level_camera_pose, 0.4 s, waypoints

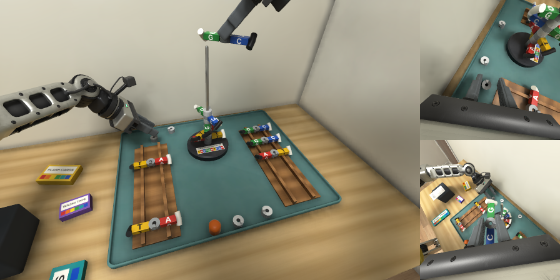R 32 81 399, -62 77 17, 27 0 96, 23. L -184 373 474, 57 77 29, 46 -1 -89, 34. Base. Head -12 42. Camera 430, 0 66 75, 100 0 0
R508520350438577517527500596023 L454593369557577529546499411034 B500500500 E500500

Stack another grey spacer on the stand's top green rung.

R503522354436576509514500599000 L454594369
